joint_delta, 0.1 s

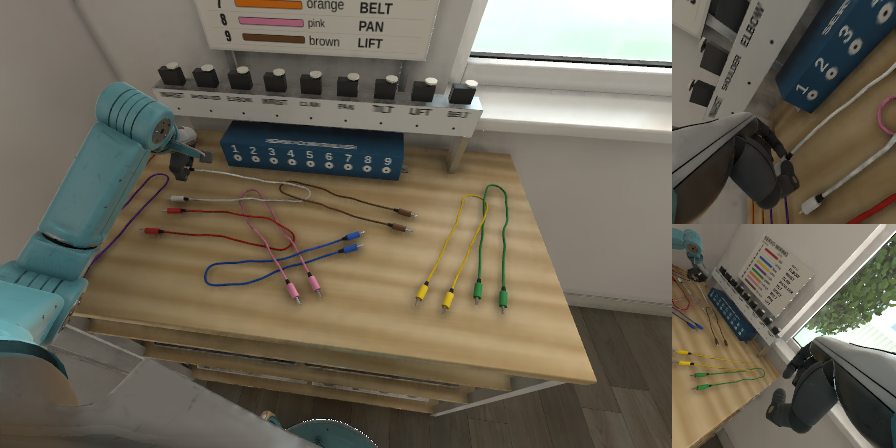R joints 40 54 21 129 90 -94 4, 437 -302 254, 23 22 -95, 76 57 31, 10, tips 18 29 107, 18 64 108, 6 43 74. L joints 22 43 8 116 16 -99 22, 480 493 41, -12 25 -96, -90 -44 0, 0, tips 18 -35 106, 19 -56 107, 7 -43 65. Torso joints 206. Base. Camera 181 28 451, 56 23 -79, 38 -92 0

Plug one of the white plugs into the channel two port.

R500500501500500500500500t500500500i500500500m500501500 L492503507508513507488499t500497498i501505497m500499498 B500500500
